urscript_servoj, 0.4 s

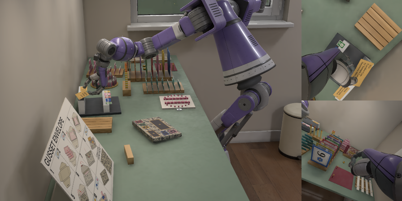R joints 134 97 -95 129 104 -57 -4, 394 -279 282, 2 14 -99, 81 58 10, 0, tips 33 78 94, 29 110 121, 5 40 64, -10 38 59. L joints 84 6 78 92 -41 -96 122, 431 595 112, 71 39 -59, 52 28 81, 19, tips 15 -30 124, 23 -64 125, 6 -64 125, -10 -40 66. Torso joints 414. Base. Camera -805 1774 730, 55 -75 -37, -81 -59 -1
servoj([2.3377, 1.6972, -1.6616, 2.2503, 1.8117, -1.0023, -0.0618]) # right
rq_move(255) # right
set_thumb([0.033, 0.078, 0.094]) # right
set_index([0.029, 0.110, 0.121]) # right
set_middle([0.005, 0.040, 0.064]) # right
set_ring([-0.010, 0.038, 0.059]) # right
servoj([1.4686, 0.1014, 1.3530, 1.6108, -0.7207, -1.6777, 2.1215]) # left
rq_move(206) # left
set_thumb([0.015, -0.030, 0.124]) # left
set_index([0.023, -0.064, 0.125]) # left
set_middle([0.006, -0.064, 0.125]) # left
set_ring([-0.010, -0.040, 0.066]) # left
set_torso([0.414])
set_base([0.000, 0.000, 0.0000])

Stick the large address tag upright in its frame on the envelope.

set_thumb([0.033, 0.078, 0.095]) # right
set_index([0.029, 0.111, 0.121]) # right
servoj([1.4640, 0.1260, 1.3444, 1.5686, -0.7270, -1.6989, 2.0887]) # left
rq_move(147) # left
set_thumb([0.015, -0.021, 0.124]) # left
set_index([0.023, -0.080, 0.125]) # left
set_middle([0.006, -0.074, 0.125]) # left
